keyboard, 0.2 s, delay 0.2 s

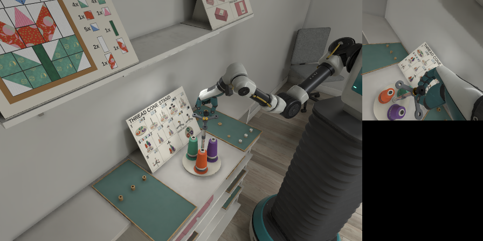R 118 620 871, 1 100 0, -97 1 23, 20, tips 15 29 125, 24 63 125, 6 64 126, -10 43 56, -22 42 50. Base. Camera 941, 1 61 80, 100 -1 0

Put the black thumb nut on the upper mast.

> f3 x15 thumb -1 0 0 middle -1 -1 -1
